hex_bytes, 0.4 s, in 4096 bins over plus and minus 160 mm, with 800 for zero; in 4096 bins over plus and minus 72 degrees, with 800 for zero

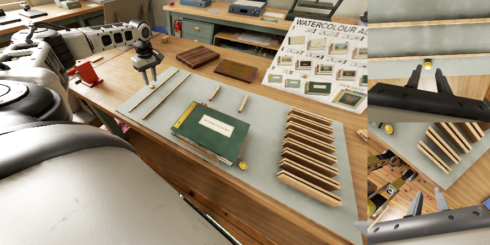R 339 293 2, 0 100 0, 93 0 36, 30. L -162 380 560, -1 100 -1, -73 -1 -68, 35. Base. Head 38 52. Camera 437, 0 79 62, 100 0 0

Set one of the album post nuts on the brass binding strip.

800800800800800800B9D8037FA8327FF8017F2AEA800800800800800
